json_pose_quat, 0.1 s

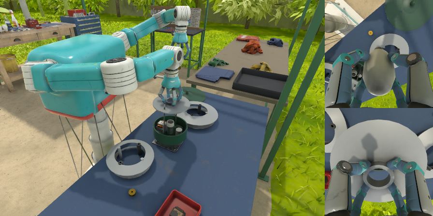R 440 8 249, 2 0 -100, 84 55 2, 45, tips 0 -28 122, 27 0 122, 0 30 122, -31 0 122. L 402 299 373, 0 0 -100, 4 100 0, 45, tips 0 29 122, 29 0 123, 0 -29 122, -29 0 122. Base. Camera 629 -704 679, -26 80 -54, 95 31 1
{"right": {"position": [0.440, 0.008, 0.249], "rotation": [0.011, 0.474, 0.880, 0.005], "gripper": 0.045, "thumb": [0.000, -0.028, 0.122], "index": [0.027, 0.000, 0.122], "middle": [0.000, 0.030, 0.122], "ring": [-0.031, 0.000, 0.122]}, "left": {"position": [0.402, 0.299, 0.373], "rotation": [0.002, -0.021, -1.000, -0.001], "gripper": 0.045, "thumb": [0.000, 0.029, 0.122], "index": [0.029, 0.000, 0.123], "middle": [0.000, -0.029, 0.122], "ring": [-0.029, 0.000, 0.122]}, "base": [0.000, 0.000, 0.000]}

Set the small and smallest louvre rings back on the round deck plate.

{"right": {"position": [0.440, 0.008, 0.227], "gripper": 0.030, "thumb": [0.000, 0.005, 0.101], "index": [-0.012, 0.002, 0.096], "middle": [-0.004, -0.018, 0.084], "ring": [0.017, 0.002, 0.085]}, "left": {"position": [0.401, 0.299, 0.373], "gripper": 0.030, "thumb": [0.001, 0.000, 0.106], "index": [-0.015, -0.001, 0.093], "middle": [0.009, 0.013, 0.092], "ring": [0.005, -0.002, 0.102]}}
